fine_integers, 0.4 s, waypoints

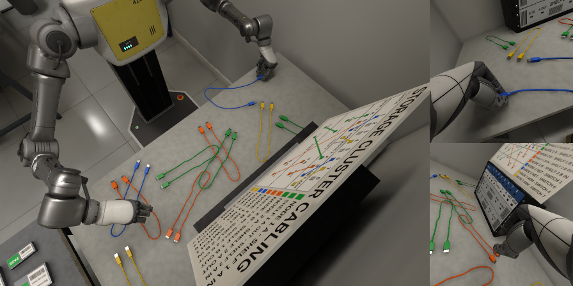R 620 -353 193, 14 22 -97, 66 71 25, 14, tips 15 29 134, 16 72 136, 7 47 80, -11 43 72. L 408 430 17, 0 -30 -95, -100 -5 2, 0, tips 17 -40 134, 17 -64 136, 7 -49 68, -11 -47 60. Base. Camera 830 -220 941, -29 24 -93, 65 76 -1
62028,-35322,19282,11129,28583,3902,1425,1500,2893,13419,1647,7166,13565,686,4710,7999,-1099,4310,7158,40825,43013,1689,21021,-20032,3024,0,1686,-4036,13424,1667,-6447,13639,709,-4864,6767,-1076,-4706,5999,0,0,0

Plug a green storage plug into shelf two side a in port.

62039,-35325,19262,11130,28587,3893,1428,1515,2869,13442,1611,7189,13544,678,4704,7975,-1101,4310,7167,41245,43116,1821,20790,-20334,2950,0,2179,-6397,12473,2068,-4088,12689,701,-4848,6831,-1075,-4713,6001,2,6,1
